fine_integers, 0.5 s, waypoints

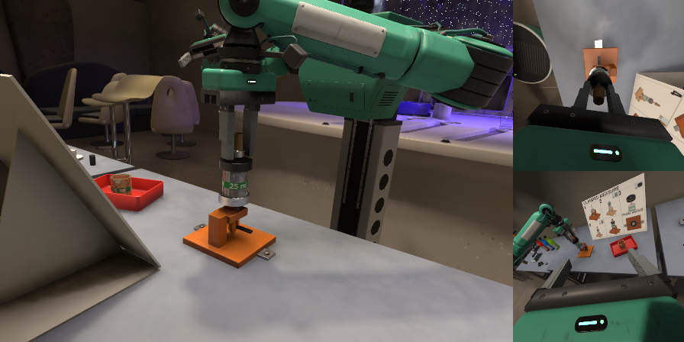R 537 -165 324, 69 63 -36, 57 -77 -28, 110. L 712 266 165, -1 0 -100, 100 8 -1, 32. Camera 1006 665 275, -62 -74 -28, -78 63 6
53731,-16504,32408,-21518,-4822,-13147,11000,71191,26575,16490,-21236,-23067,192,3168

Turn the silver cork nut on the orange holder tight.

53723,-16514,32407,-21516,-4827,-13158,11000,71283,26559,16486,-24354,-19809,165,1484
